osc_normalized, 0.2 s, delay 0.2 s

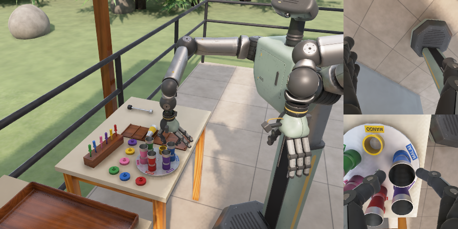R 534 -126 119, -8 -6 -99, -87 49 4, 45, tips 0 -32 145, 23 100 131, 0 31 147, -23 100 131. L 337 449 437, 0 0 -100, 0 -100 0, 126, tips 0 76 145, 23 -74 147, 0 -74 147, -23 -74 147. Base. Camera 834 1042 974, -22 -84 -50, -97 24 1

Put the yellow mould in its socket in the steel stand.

[0.034, -0.280, -0.021, 0.010, -0.009, -0.024, 0.29, 0.000, 0.000, 0.000, 0.000, 0.000, 0.000, 0.000, 0.000, 0.000, 0.000, 0.000, 0.000, 0.000, -0.004, 0.002, 0.000, 0.000, 0.000, -1.00, 0.000, 0.000, 0.000, 0.000, 0.000, 0.000, 0.000, 0.000, 0.000, 0.000, 0.000, 0.000, 0.000, 0.000, 0.000]
